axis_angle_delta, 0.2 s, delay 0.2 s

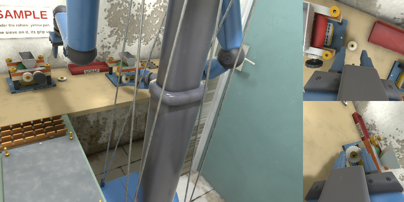R 357 -75 67, 84 44 -32, 45 -23 86, 42. L 557 211 153, 37 5 -93, 15 -99 0, 40. Base. Camera -563 411 572, 70 -50 -51, -52 -85 12

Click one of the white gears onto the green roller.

right position: -0.2 -3.1 0.7; rotation: -0.45 -0.90 -0.01 25.1; gripper: 3.2
left position: 0.0 0.0 0.0
base: 0.0 0.0 0.0
